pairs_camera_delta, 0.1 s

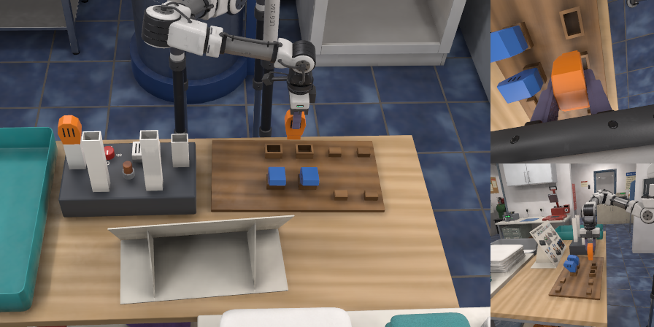R 139 -121 1918, -2 66 75, -1 -75 66, 31. Base. Camera 1541, 3 -65 -76

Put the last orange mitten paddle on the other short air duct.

position x=-49 y=-4 z=-28 rotation rx=+0.0 ry=-0.3 rz=-0.4 grip=-31 | base forward=+0 left=+0 turn_left=+0.0
